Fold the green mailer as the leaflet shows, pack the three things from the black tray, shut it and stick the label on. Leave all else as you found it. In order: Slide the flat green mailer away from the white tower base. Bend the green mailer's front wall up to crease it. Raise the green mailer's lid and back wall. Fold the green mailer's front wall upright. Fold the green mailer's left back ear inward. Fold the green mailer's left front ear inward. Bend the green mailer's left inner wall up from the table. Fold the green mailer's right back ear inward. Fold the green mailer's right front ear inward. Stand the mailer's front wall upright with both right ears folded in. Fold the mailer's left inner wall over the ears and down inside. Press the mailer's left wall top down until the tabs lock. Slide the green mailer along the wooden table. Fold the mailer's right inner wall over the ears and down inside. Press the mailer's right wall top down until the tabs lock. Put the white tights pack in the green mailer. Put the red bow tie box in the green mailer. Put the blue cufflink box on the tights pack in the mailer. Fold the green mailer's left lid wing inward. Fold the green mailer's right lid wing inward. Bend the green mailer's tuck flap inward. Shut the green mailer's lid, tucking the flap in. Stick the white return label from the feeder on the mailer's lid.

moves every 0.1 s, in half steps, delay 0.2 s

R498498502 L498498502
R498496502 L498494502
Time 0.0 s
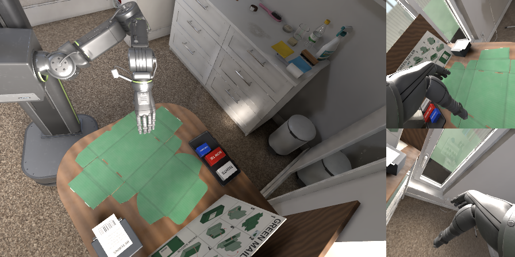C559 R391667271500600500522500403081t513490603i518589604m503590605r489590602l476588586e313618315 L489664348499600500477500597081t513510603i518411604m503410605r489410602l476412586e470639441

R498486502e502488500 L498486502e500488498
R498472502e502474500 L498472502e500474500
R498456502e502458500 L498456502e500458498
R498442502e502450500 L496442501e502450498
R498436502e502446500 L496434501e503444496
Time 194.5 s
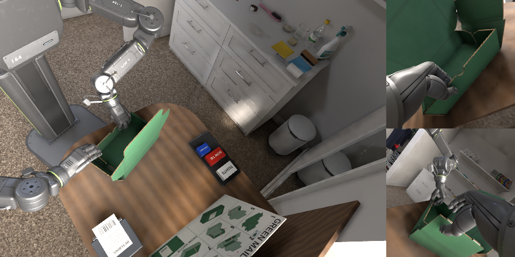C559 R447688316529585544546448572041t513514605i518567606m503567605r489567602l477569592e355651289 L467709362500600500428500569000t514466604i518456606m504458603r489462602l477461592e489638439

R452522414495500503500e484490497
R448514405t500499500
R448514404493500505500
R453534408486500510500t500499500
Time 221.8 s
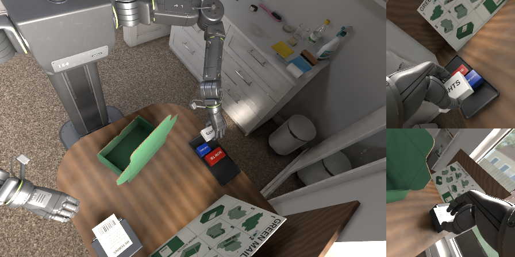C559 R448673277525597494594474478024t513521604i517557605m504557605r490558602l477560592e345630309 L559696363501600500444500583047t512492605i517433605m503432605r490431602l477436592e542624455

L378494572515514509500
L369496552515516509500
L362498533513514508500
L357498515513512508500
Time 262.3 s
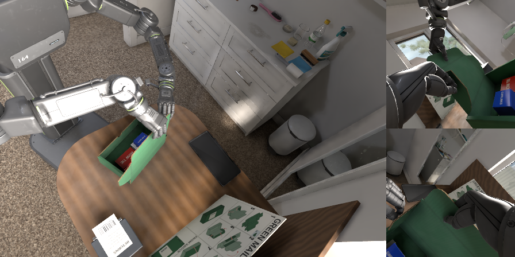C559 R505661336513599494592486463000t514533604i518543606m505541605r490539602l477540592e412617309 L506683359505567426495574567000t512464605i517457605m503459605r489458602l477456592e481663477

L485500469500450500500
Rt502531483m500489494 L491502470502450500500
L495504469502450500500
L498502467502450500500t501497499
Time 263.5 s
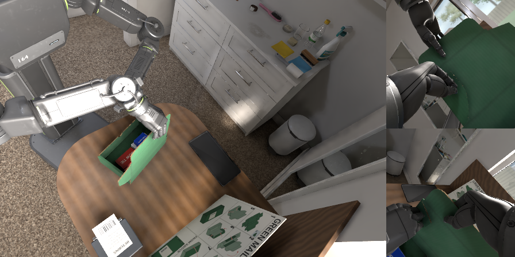C559 R505661336513599494592486463000t514533604i518544606m502541605r490539602l477540592e412617309 L506683346552567447453574548000t512465605i518457606m503461604r489458602l477456592e488660454

L491500537500550500500t500496499
L498500536500552500500t501495499
L502500535500554500500
L508500536500554500500
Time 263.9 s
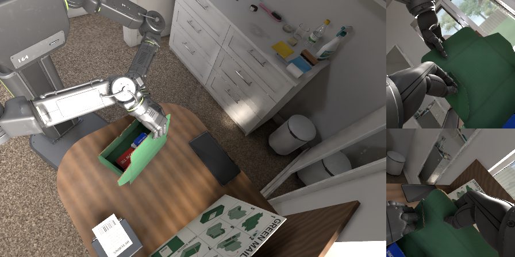C559 R505661336513599494592486463000t513533604i518544606m503541605r490539602l477540592e412617309 L504683350539566437465575556000t512464605i518457605m503458605r489458602l477456592e488656466

L510498534500556500500
L515500531502556498500
L520506534504554499500e441602514
L530510538506550499500e448596493
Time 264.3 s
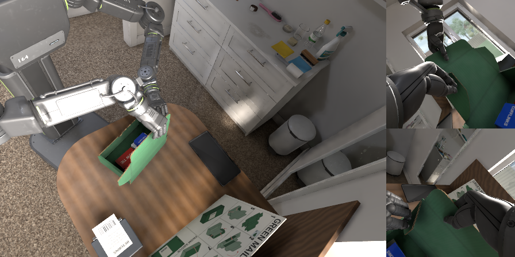C559 R505661336513599494592486463000t513533604i518544606m503541605r490539602l477540592e412617309 L504682355519565427483576563000t512464605i518456606m503458605r489458602l477456592e485658475

Rt501531483m502488492 L533508544504548501500t500497498
L529500556502538500500
L521498565500524500500
L513498553500512500500t501495499i499503499m501501500
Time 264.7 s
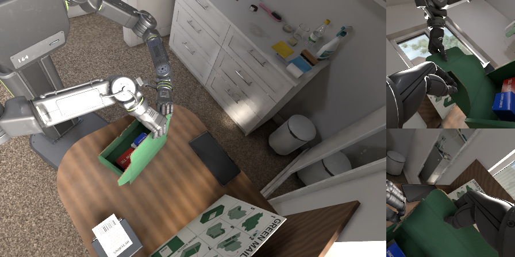C559 R505661336513599494592486463000t513533604i518543606m503541605r490539602l477540592e412617309 L508683361498568426502574568000t512464605i518456606m503458605r489458602l477456592e478671474

L505498531
L500498512m500501499
Lt501496499i500503499m500501499
hold
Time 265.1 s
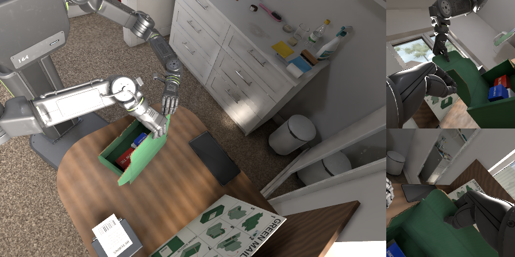C559 R505661336513599494592486463000t513533604i518543606m503541605r490539602l477540592e412617309 L510683369492567427507574567000t512464605i517456606m504458606r489458602l477456592e477671477

Lt500497498
hold
hold
L498500498t501495499
L499500496i500503499
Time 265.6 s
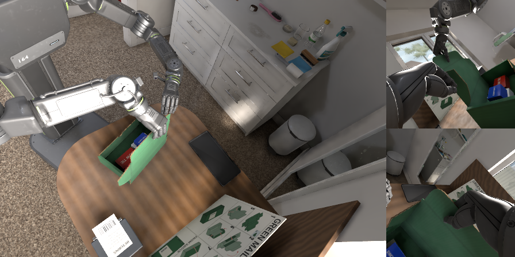C559 R505661336513599494592486463000t513533604i518543606m503541605r490539602l477540592e412617309 L510683369492568427507574567000t512464604i518456606m504458605r489458602l477456592e477671478

hold
hold
Lt500496498
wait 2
Rt500529485i497480490r500496498 L500494502502498500500
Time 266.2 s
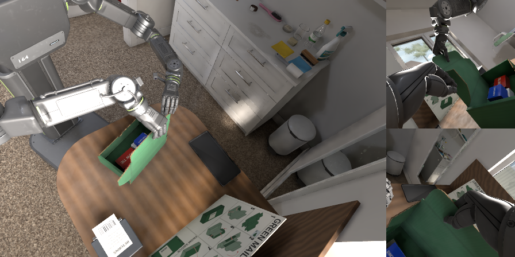C559 R505661336513599494592486463000t513533604i518543606m503541605r490539602l477540592e412617309 L510683368492568427507574567000t512464604i518456606m504458605r489458602l477456592e477671477

R498504498t499515494i499490496m501494497r500498499 L501468508512490500500t500498499i500501499m500499500r500498500l500499500
R498500498t500500499i500501500m500500501r501500500 L499440516524482502500t500506500i500495500m500493500r500493500l499493500
Rt500499500m500501500r501501500l500501500 L498416524534474502500t500513500i501488500m500489500r500490500l500488500
R498500500t500499500i500502500m500502500r500502500l500502500 L499406528538470503500t500514500i500486500m500487500r500487500l500487500
R496498499t500499500i500502500m500502499r500503500l500503500 L499402530538468503500i499491500m500490500
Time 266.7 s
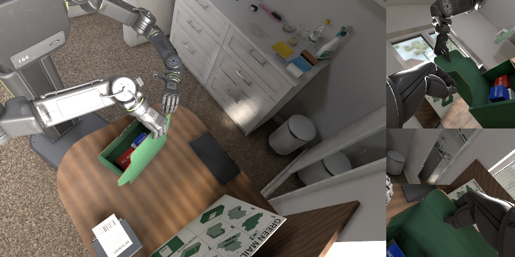C559 R505661336513599494592486463000t514531604i519544606m504542605r490539603l477540592e412617309 L510678370496573432503568573000t512466604i518454605m503454605r489454602l476452592e481660482

R496490499t500498500i500503500m500503500r500504500l500504500 L499402530538468505500r500494500l500495500
R496454499t499491500i499511500m500511500r500511500l500513500 L501402531538468505500e515410509
R494416497t499487500i499514500m500511500r500520501l499518500 L501406529536468504500
R485398483500496498500t499491500i499511499m500512500r499515500l499514500 L502430521526474503500
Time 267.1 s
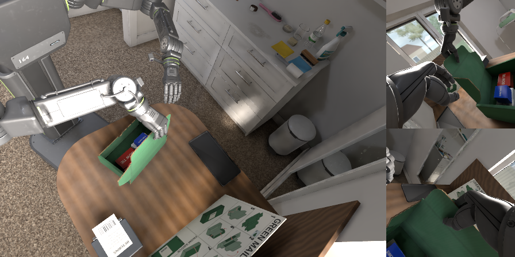C559 R505661336513599494592486463004t513529604i519547606m503545605r490543602l477544592e411617309 L511663375505586449489551586023t512478604i517443605m503443605r489443602l477441592e485641488

R470402464501490494500t500496500m500508500r500508499l500509500e458462472 L500460512516484501500
R450432436499480492500r500502499e430480447
R434462411498472487500r500501500e399502425
R421486395497466485500e380522418
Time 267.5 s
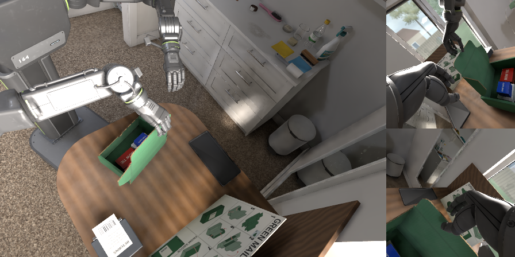C559 R503646333514599495593485466028t513519604i517560605m503558605r490559602l477561592e406610305 L512653379509592463477538590023t512478604i517442605m503442605r489442602l476440592e486635487

R416496388498464486500e371536423 L495496493500498500500
R414500387498464486500e371538435 L494488475506488503500
R416502390498462486500e375542448 L494476452511476506500
R425514393499462482500e387546460 L494466432515464507500
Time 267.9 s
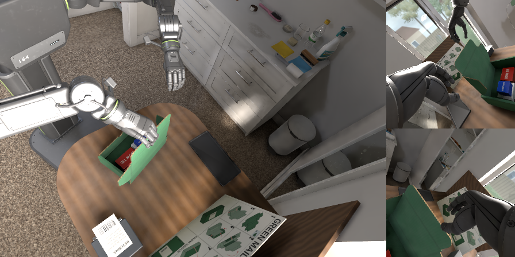C559 R491643317523597497596477483028t513519604i517560605m503559605r490560602l477562592e386614293 L512653378510593464476537590023t512478604i517442605m503442605r489442602l476440592e486635486

R435526399502460480500 L493460422515458507500
R449538410502458478500 L491458415515456507500
R461548420502458476500 L487460410515458507500
R472556430505458474500 L479466399515462507500
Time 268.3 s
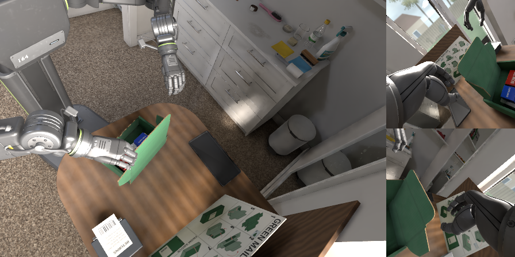C559 R480646301532595503595468504028t513519604i517560605m503559605r490560602l477562592e369622288 L511648369511596474459529586023t512478604i517442605m503442605r489442602l476440592e493632471

R479562437505460474500t500503500i500498500m500498500r500497500l500498500 L469474389513468506500e511434356
R485568445507460473500t500505500i500496500m500496500r500494500l500496499e507584507 L460484381511476506500e497418365
R492574452507460473500t500505500i500496500 L454490380509480506500e484402371
R504582464508458475500t500505500i500496500m500496500r500494500l500495500 L452492380507484505500e472408373
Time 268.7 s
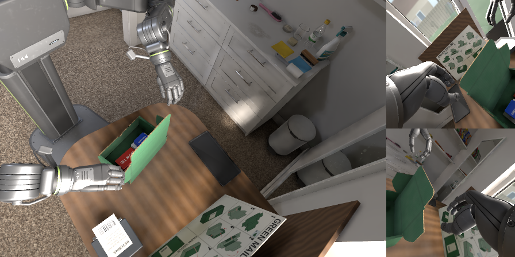C559 R476654290542590514587456524026t513520604i517559605m503558605r490559602l477561592e365635287 L508644352511598484441520578023t512478604i517442605m503442605r489442602l476440592e495624448

R518594479508458475500t500504500i500496500m500496500r500494500l500495500 L455496388505486505500e461418373
R530606489510458475500t500504500i500496500m500496500r500494500l500495500 L468496419504490503500e467446409
R537608498512460478500t500504500i500496500m500496500r500494500l500495500 L481498456
R528580505509470483500t500504500i500496500m500496500r500494500l500495500
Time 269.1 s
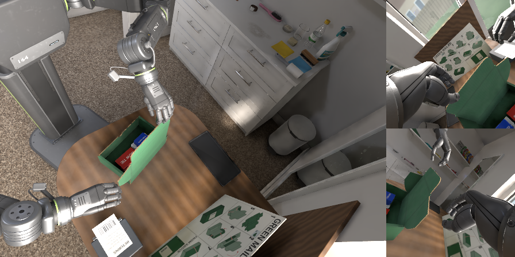C559 R477668284549583528572444540015t513526604i517554605m503553605r490551603l477555592e375647291 L500643334509599490433514573023t512478604i517442605m503442605r489442602l476440592e490610429

R517544509t500504500i500496500m500496500r500494500l500495500
Rt500504500i500495500m500496500l500495500 L497498506498500500500
Rt500505500i500495500m500496500l500495500 L495498503
Rt500505500i500495500m500496500l500496500
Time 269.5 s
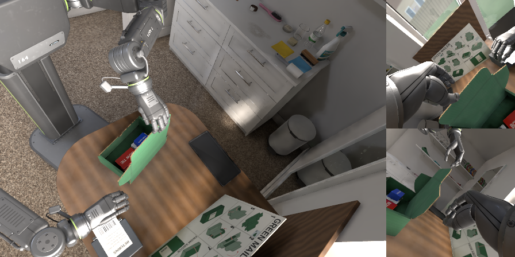C559 R482680284550576541560435547006t513531605i517549605m504548605r490544603l477549592e389652297 L499643330509599490432514572023t512478604i517442605m503442605r489442602l476440592e489609427

Rt499505500i500495500m500496500
Rt500504499i500498499m500499500
Rt501516493i499491496m500496498
Rt503524489i499486494m500494497
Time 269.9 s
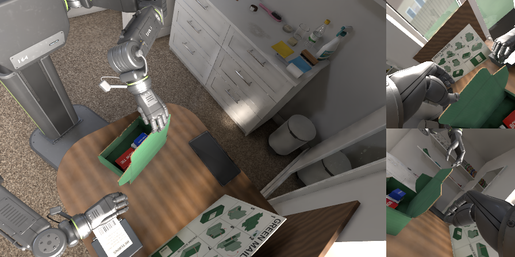C559 R481680284550576540560435548000t513535605i518545606m503544605r490543603l477544592e389652297 L499643330510599490432514572023t512478604i517442605m503442605r489442602l476440592e489609427

R497496508t503519492i499490496m500495498 L499498508
Rt502509497i500496499m500498500 L501498508
Rt502500499i500501500m500499500
Rt502501499i501500500
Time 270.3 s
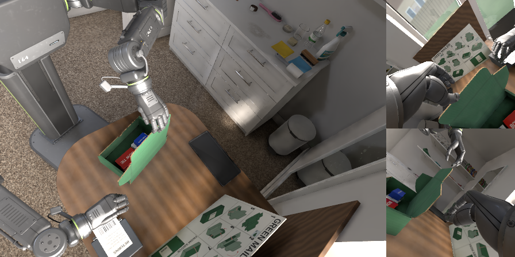C559 R481680284550576540560435548000t510538604i517541605m503543605r490543603l477544592e389652297 L499643330510599490432514572023t512478604i517442605m503442605r489442602l476440592e489609427

hold
Rt501505499i500499500
Rm501499500
L495504495
R493498507t501503499 L485520471
R490498508 L476540453
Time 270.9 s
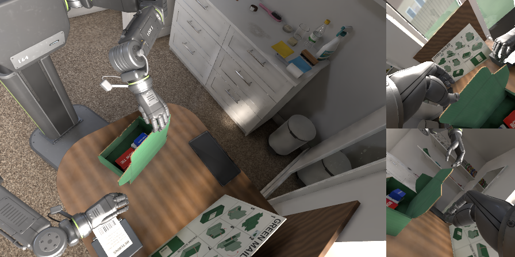C559 R481680284550576540560436548000t511536604i518542606m503543605r490543603l477544592e389652297 L499643330510599490432514572023t512478604i517442605m503442605r489442602l476440592e489609427

L479560458
R493498505 L486572475
L495578493e502536488
L498572502
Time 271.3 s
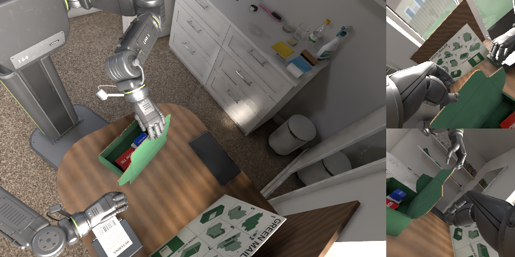C559 R480680284550576540560436548000t512536604i518543606m504543605r490543603l477544592e387653297 L496649324510599490432514572023t512478604i517442605m503442605r489442602l476440592e488613421

L499550504
hold
hold
Lt500497500i500504500m500503500r500505500l500504500
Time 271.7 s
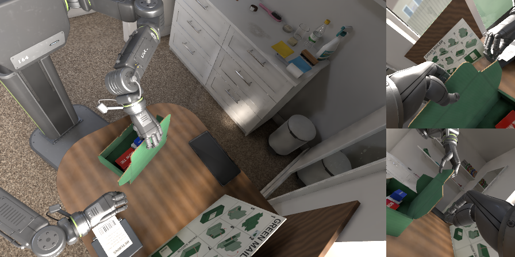C559 R481680285550576540560436548000t512536604i518543606m504543605r490543603l477544592e386653296 L496659324510599490432514572023t512478604i517442605m503442605r489442602l476440592e488617420

Lt500496500i500505500m500504500r500506500l500506500
Li500506500m500504500r500506500
Lt500497500i500506500m500505500r500506500l501507500
L499498504t500497500i500506500m500504500r500506500l501507500
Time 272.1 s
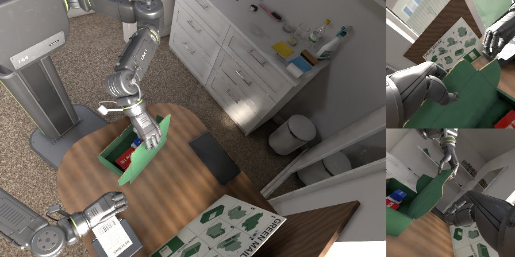C559 R480680285550576540560436548000t512536604i518543606m504543605r490543603l477544592e386653296 L496661323510599490432514572017t512476604i517446605m503445605r489447602l476445592e488617420

Li500506499m500505500r500506500l500507499
Lt500497500i500506499m500505500r500506500l500506499
Lt500497500i500506500m500505500l500504500
Lt500496500m500505500l500503500
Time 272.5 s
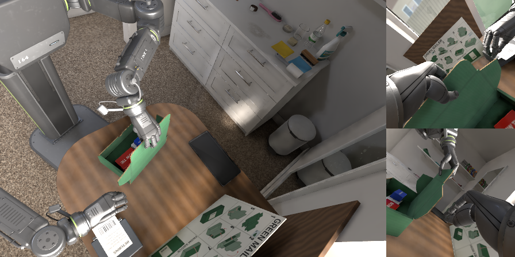C559 R480680285550576540560436548000t512536604i518543606m504543605r490543603l477544592e386653296 L496661323510599490432514572008t512473604i517453605m503451605r489454603l477453592e488617420

Lt500496500m500505500
Lt500499500i500504499m500500499r500503499l500502500
Rt501504498 Lt502486495i499511496m500502498r500504500l500504500
Lt503474487i499517492m500505496
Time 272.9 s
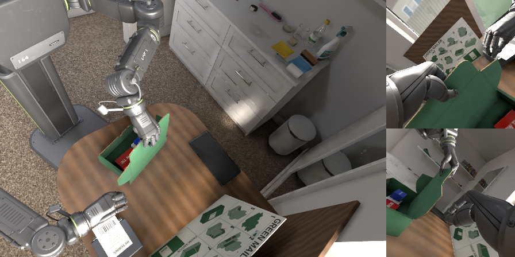C559 R480680285550576540560436548000t512536604i518543606m504543605r490543603l477544592e386653296 L496660324510599490432514572001t513470605i517456606m503457605r489457603l477456592e488617421

Ri500497499 Lt504468482i498520490m500507496
Lt504470483
Li499522489m501506498r501501499
Li498523488m501506497r501502499
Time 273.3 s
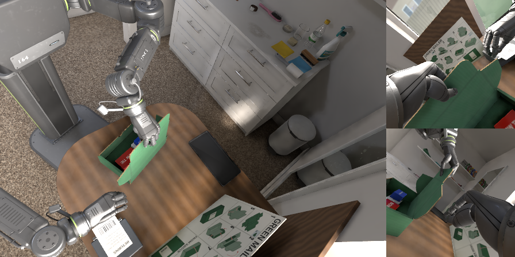C559 R480680285550576540560436548000t512536604i519543606m504543605r490543603l477544592e386653296 L496661323510599490432514572000t513467603i517456606m503458603r489461603l476460592e488617421

Lr502506497
Lt503471484r501505497
hold
hold
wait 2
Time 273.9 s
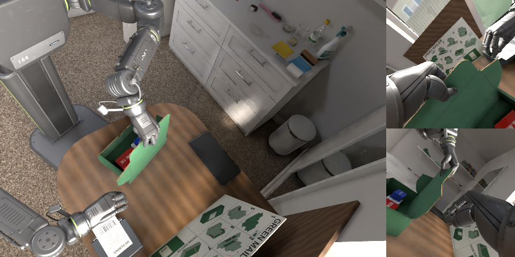C559 R480680285550576540560436548000t512536604i519542606m504543605r490543603l477544592e386653296 L496661323510599490432514572000t514467603i517457606m502459603r489462602l477460592e488617421

L502502502
L504506501
Rt501505499 L506508499
L506510499t502471484m502506497r501503499
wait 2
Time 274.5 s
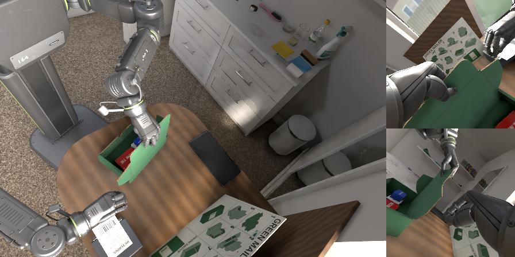C559 R480680285550576540560435548000t512537604i519543606m504543605r490543603l477544592e386653296 L497661323510599489432514572000t514467603i517457606m503459603r489462602l477460592e488618420

Rt500504499
hold
Ri499498499 L500510502
Rt501503499
Rt501504498
hold
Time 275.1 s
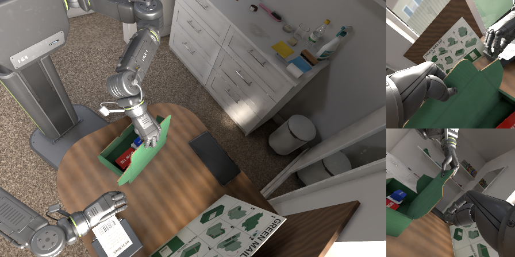C559 R480680285550576540560435548000t512537604i519543606m504543605r490543603l477544592e387653297 L497661323510599489432514572000t514467603i517457606m505459603r490462602l477460592e488618420

R500500500
hold
hold
hold
R508504522500502502500
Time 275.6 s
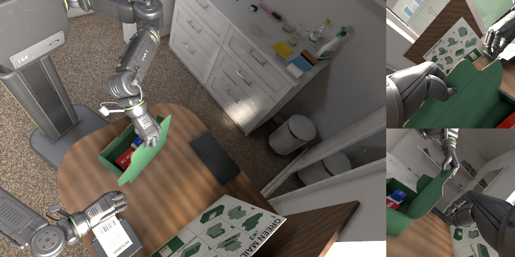C559 R480680285550576540560435548000t512537604i519543606m504543605r490543603l477544592e387653297 L497661323510599489432514572000t514467603i517457606m505459603r490462602l477460592e488618420

R515510539 Lt501472484r501504498
R515514553
R506512556500502500500
R483510550502506498500
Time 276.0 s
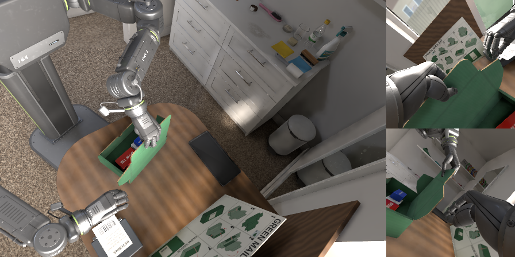C559 R482681288550577540560436547000t512537604i519543606m504543605r490543603l477544592e386654297 L497661323510599489432514572000t513467603i517457606m505459603r490462602l477460592e488618420

R462504544503510494500
R449502546506516491500
R450502554508518489500
R460502564508522487500e411544507
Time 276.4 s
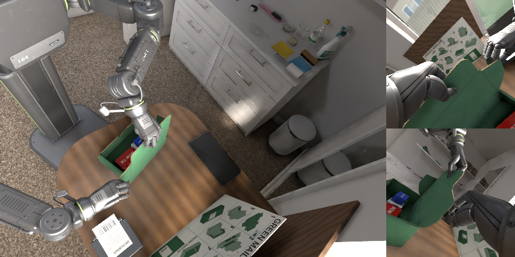C559 R480682295553576538561435545000t512537604i519543606m504543605r490543603l477544592e374658295 L497661323510599489432514572000t513467603i517457606m505459603r490462602l477460592e488618420

R473502570509524485500i500497499e426546515
R489500571508530487500e442542518
R502500567506534489500e457528513
R510500557503540492500
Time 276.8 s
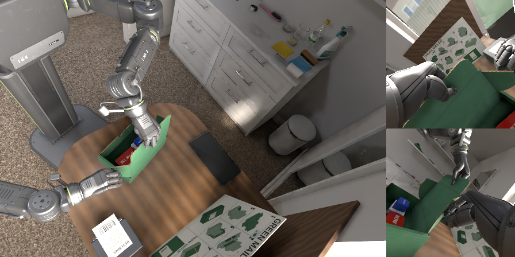C559 R474683305562571534562429534000t512537604i519543605m504543605r490543603l477544592e361664296 L497661323510599490432514572000t513467603i517457606m505459603r490462602l477460592e488618420

R514498547503544496500
R517498542500548498500
R520496536501548496500
R521496528501548496500
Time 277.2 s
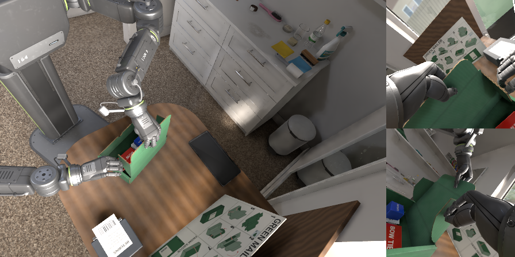C559 R476683313570568521565427519000t512536604i519542605m504543605r490543603l477544592e357663295 L497661323510599490432514572000t513467603i517457606m505459603r490462602l477460592e488618420

R522498522500550498500t500504499
R523500518500550502500i500499500
R525502517500550502500 Lt501472485m500507496
R530502513500550502500
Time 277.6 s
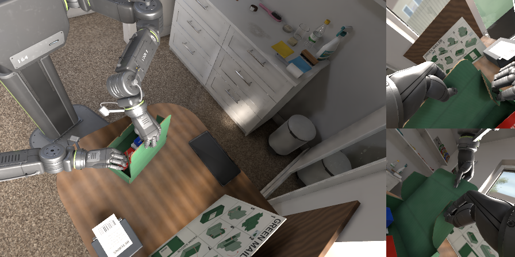C559 R480682317575566502566425500000t511536604i519542605m504543605r490543603l477544592e364654292 L497661323510599490432514572000t513467603i517457606m505459603r490462602l477460592e488618420

R532502512498550502500t500502499i499500500
R539502507498548502500
R542502501500542502500i500499500
R535502500500530502500t501504498
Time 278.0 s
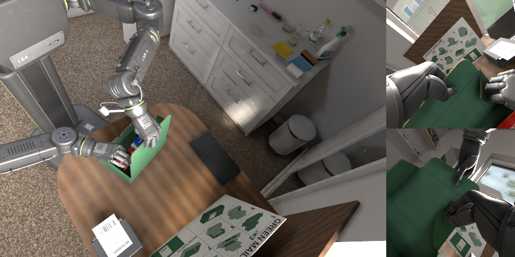C559 R484682318572567482564425482000t511536604i519542606m504542605r490543603l477544592e374656294 L497661323510599489432514572000t513467603i517457606m506459603r490462602l477460592e488618420

R518500499500514502500i500498499
R494500501500492500500
R473500501500472500500
R464500498500458500500 Lm498508495
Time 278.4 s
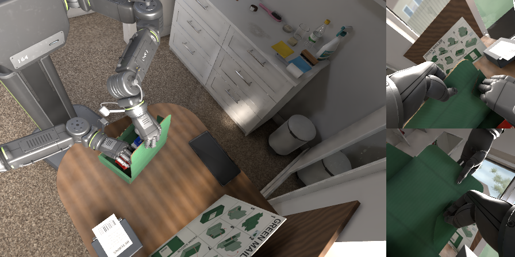C559 R488683318568567471562426473000t512535604i519542605m504540604r490543603l477544592e380658296 L497661323510599489432515572000t513467603i517457606m506459603r490462602l477460592e488618420

R463498493500450500500t500504499
R466498488500448500500
R470500485500446500500
R471500481500446500500
